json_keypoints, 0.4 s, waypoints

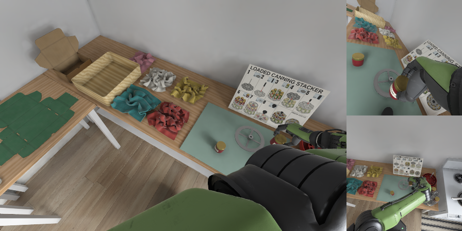R 186 -638 180, 10 10 -99, 99 -11 9, 42, tips 15 16 124, 24 74 125, 6 73 125, -10 43 56. Base. Head -25 57. Camera 113 -30 885, 49 -23 -84, -42 -91 0
{"arm": {"points": [173.3, -649.5, 299.2, 154.7, -634.5, 177.5, 216.6, -641.2, 183.3], "thumb": [15.2, 16.1, 124.3], "index": [24.1, 73.9, 125.2], "middle": [6.4, 73.3, 125.2], "ring": [-10.1, 42.8, 55.7]}, "base": [0.0, 0.0, 0.000], "head": [-0.437, 0.996]}

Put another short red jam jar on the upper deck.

{"arm": {"points": [127.1, -652.0, 349.8, 113.7, -640.8, 228.7, 159.4, -628.2, 234.2], "thumb": [16.2, 35.0, 121.2], "index": [23.0, 65.5, 124.4], "middle": [6.2, 64.2, 122.8], "ring": [-10.0, 41.9, 56.2]}}
